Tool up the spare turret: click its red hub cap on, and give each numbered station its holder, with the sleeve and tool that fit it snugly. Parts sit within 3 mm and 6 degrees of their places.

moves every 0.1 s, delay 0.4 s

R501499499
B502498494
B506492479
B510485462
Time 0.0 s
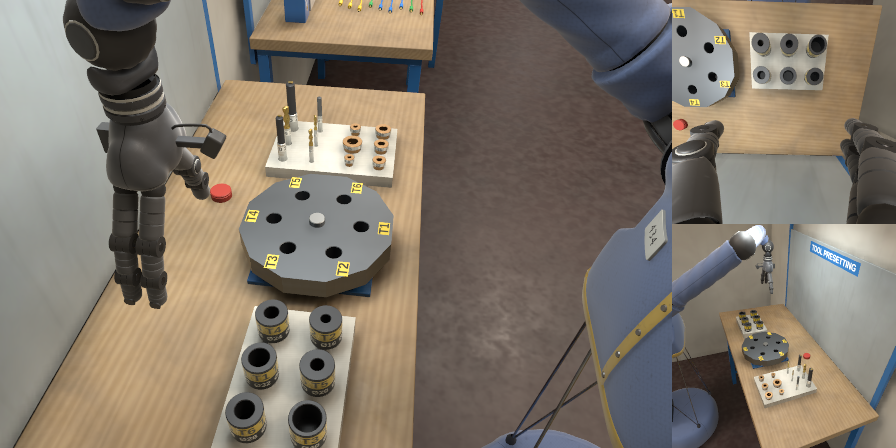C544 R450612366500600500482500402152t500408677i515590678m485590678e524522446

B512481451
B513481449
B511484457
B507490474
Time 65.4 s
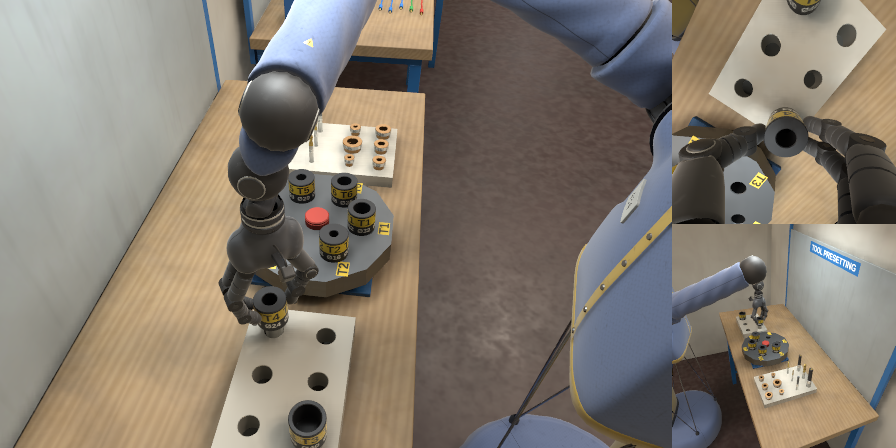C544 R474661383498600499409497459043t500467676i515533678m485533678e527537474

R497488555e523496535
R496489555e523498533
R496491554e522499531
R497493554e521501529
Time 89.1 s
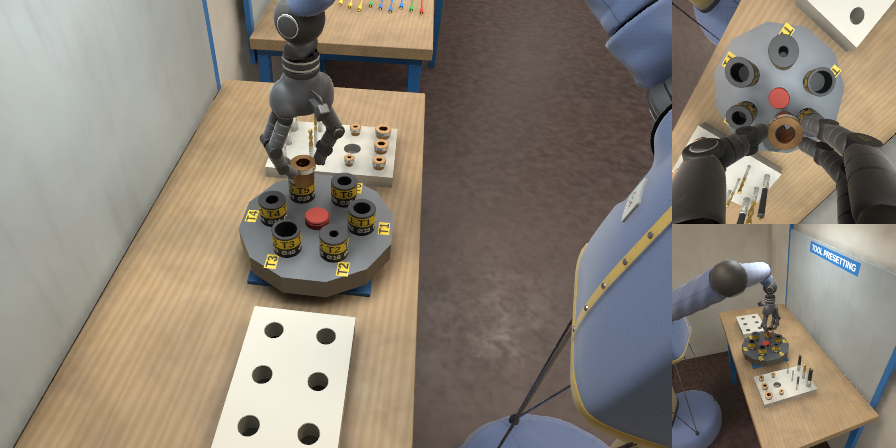C544 R484644440498600500409498459039t500469676i515530678m485530678e558529512

R498513492e491510499
R501508497e496508502
R501502498e498505502
Re499503502
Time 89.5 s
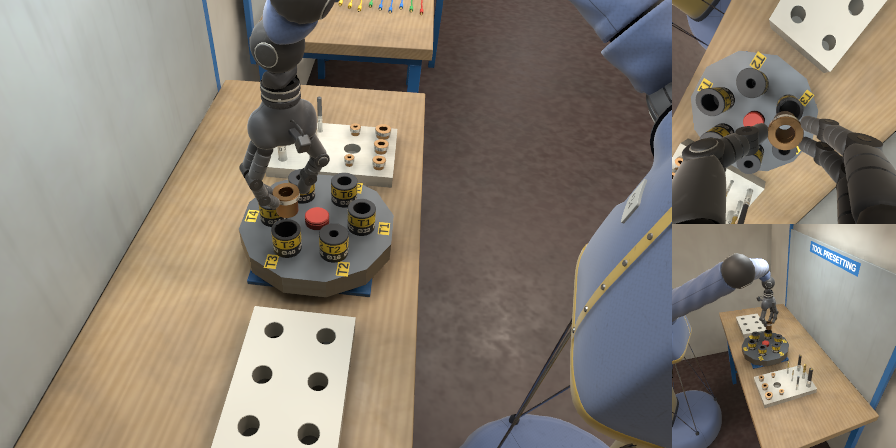C544 R478647425498600500409498459039t500469676i515530678m485530678e549530503

hold
hold
hold
hold
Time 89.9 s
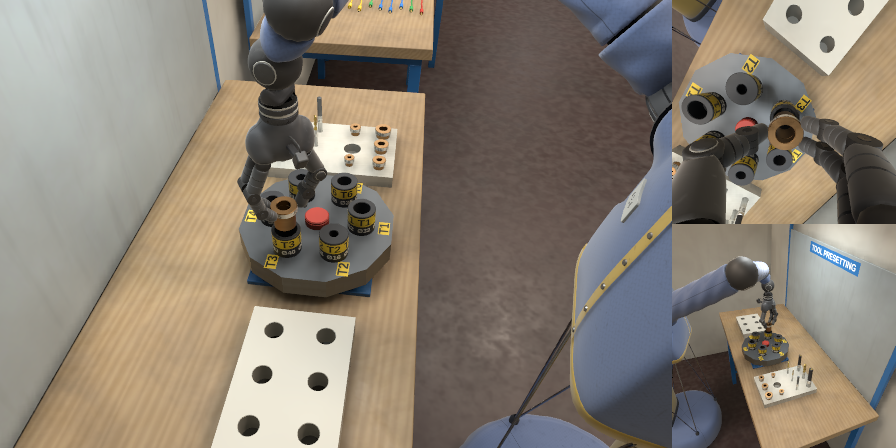C544 R478650424498600499409498459039t500469676i515530678m485530678e547532503

hold
R501500499499500500500
R501502498
R501503499
R501503499
R501503499
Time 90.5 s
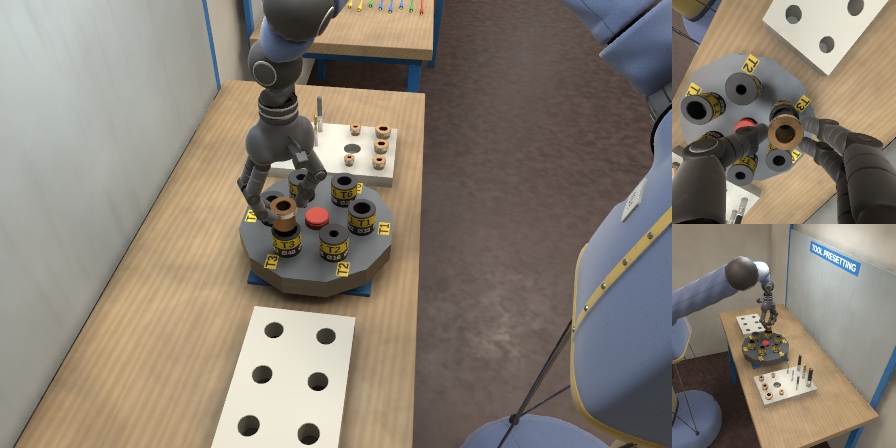C544 R478650424498600499409498459039t500469676i515530678m485530678e548533503

R501504498
R501506498
R501508499
R500508499
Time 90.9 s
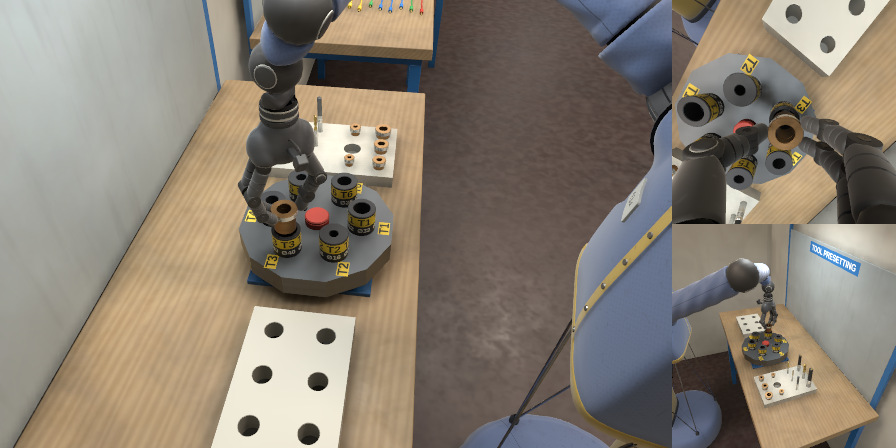C544 R478653424498600498409498459039t500469676i515530678m485530678e547534504

R501508499e497506501
R501508499e497505500
R501507499e497506501
R501505499e497506501
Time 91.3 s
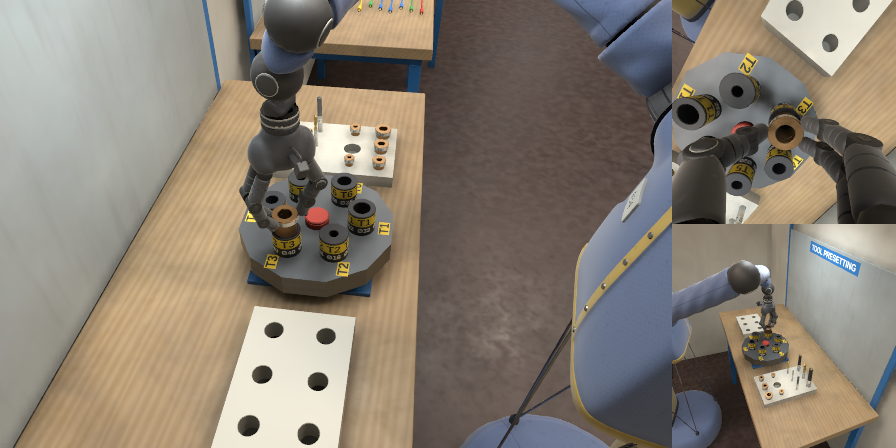C544 R478656424498600498409498459039t500469676i515530678m485530678e545537504

R501504499e498505501
hold
hold
hold
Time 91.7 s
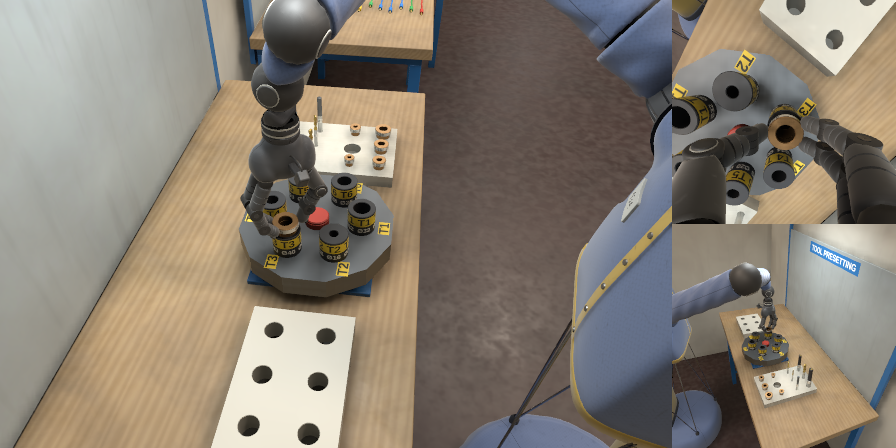C544 R478660424498600498409498459039t500469676i515530678m485530678e544538504

R500499498t500509498i500493499m500493499
Rt500503499i500498499m500498499
R501498499t500499500i500501500m500501500
Rt500498500i500502500m500502500
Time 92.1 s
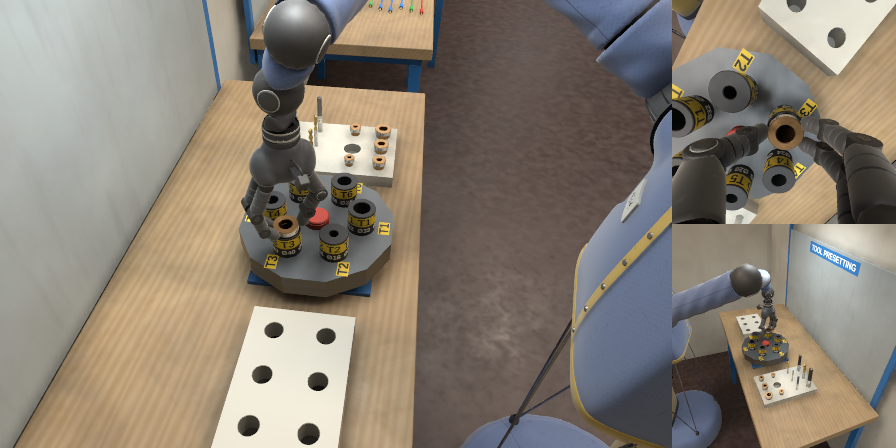C544 R478662424498600498409497459039t500469677i515531678m485530678e544539504

Rt500497500i500503500m500503500
Rt500497500i500503500m500503500
hold
Rt500498500m500501500
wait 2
R501490499t500501500i500499500m500499500
R502481502t500501500
R507478512
R513482523e522492519
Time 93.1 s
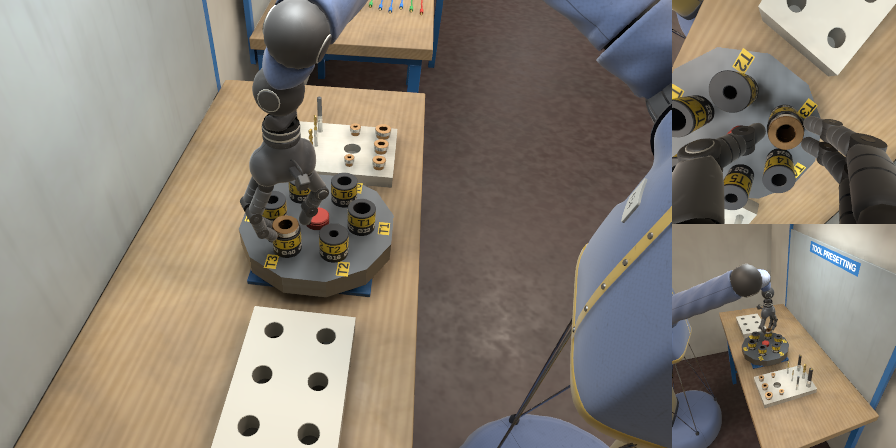C544 R478662424498600498409497459049t500464677i515535678m485535678e544539504

R518488535e529495528
R522493543e533499533
R525498547e536503536
R525501548e537506536
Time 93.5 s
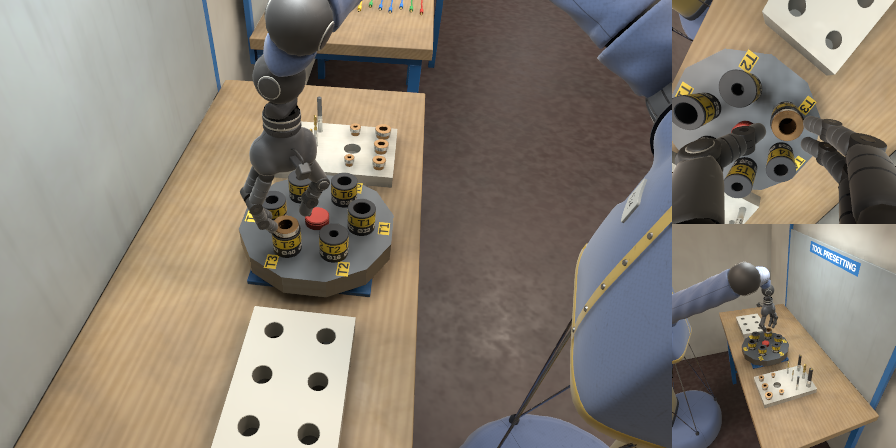C544 R480655427498600498409497459047t500465677i515534678m485534678e550535509

R525503548e537508534
R525504548e538509533
R525506548e538511531
R525507548e539512530
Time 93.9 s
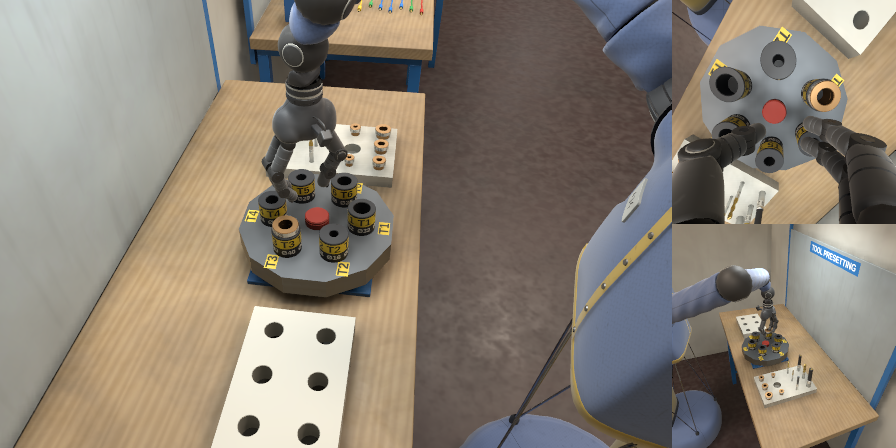C544 R489653446498600497409497459047t500465677i515534678m485534678e566535523

R525507549e539514528
R525507549e540515527
R525509548e540516525
R525509548502500500500e540517523
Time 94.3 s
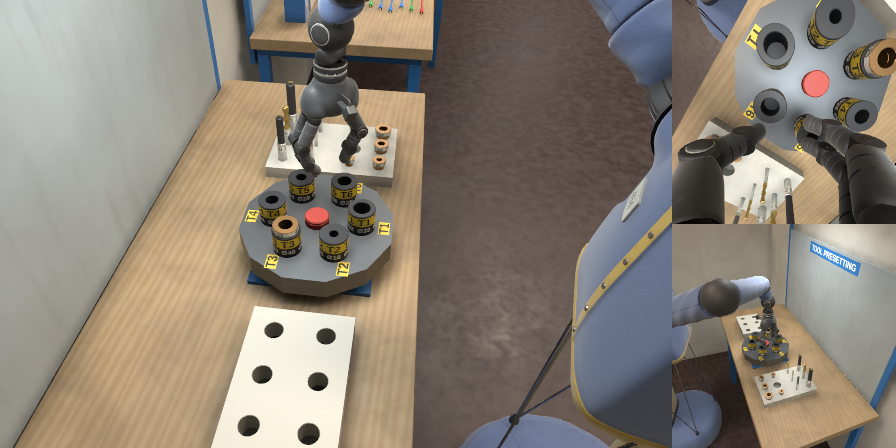C544 R500656466498600497409497459047t500465677i515534678m485534678e583539537

R525509548e541518522
R525509548e542519521
R524510547e540520519
R525512547e540521517
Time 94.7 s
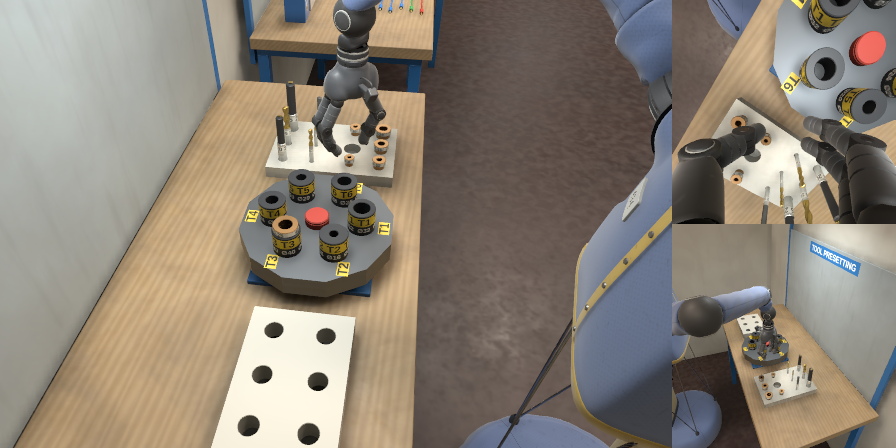C544 R510660487498600497409497459047t500465677i515534678m485534678e601545548

R524513546e538522515
R522514543e535522513
R519515537e528520510
R515515529e521518508
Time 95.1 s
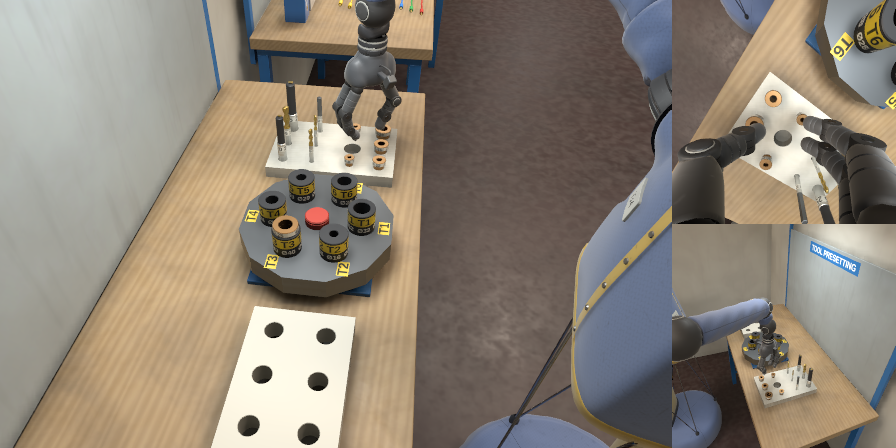C544 R521665508497600498409497459047t500465677i515534678m485534678e619553556

R509514517e511513505
R504513507e504509503
R502508501
hold
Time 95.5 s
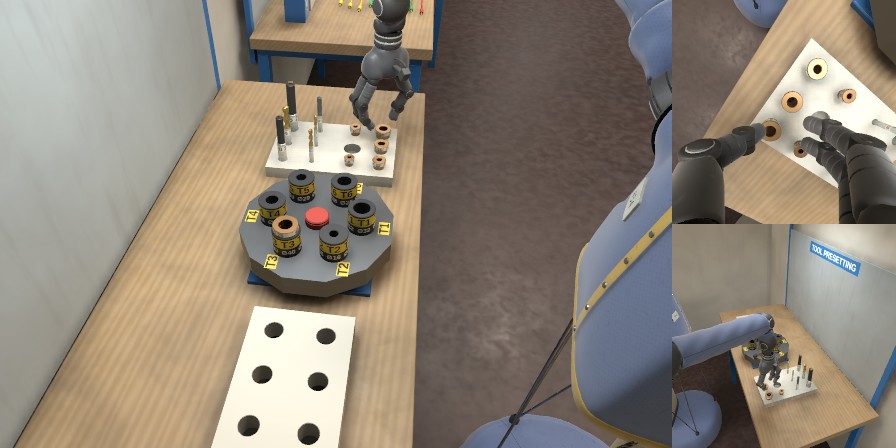C544 R529672525497600498409497459047t500465677i515534678m485534678e631562560

R501499499
hold
hold
hold
